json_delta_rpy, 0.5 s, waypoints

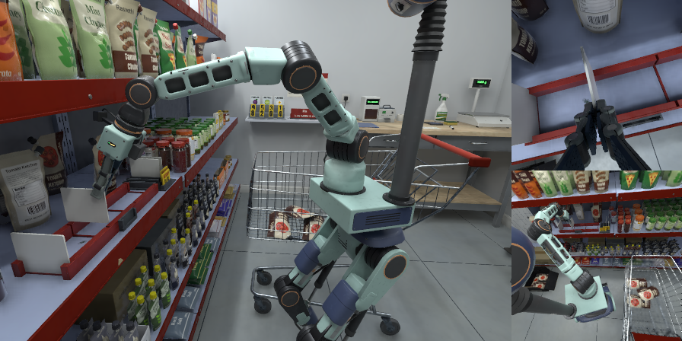R 754 53 1034, 48 -16 -86, -32 -95 0, 3. Base. Camera 546 798 1317, -24 -92 -32, -97 25 2

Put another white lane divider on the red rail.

{"arm": {"position": {"x": 1.7, "y": 5.9, "z": -0.7}, "rotation": {"roll": 0.2, "pitch": -0.2, "yaw": 0.1}, "grip": 0.00}}
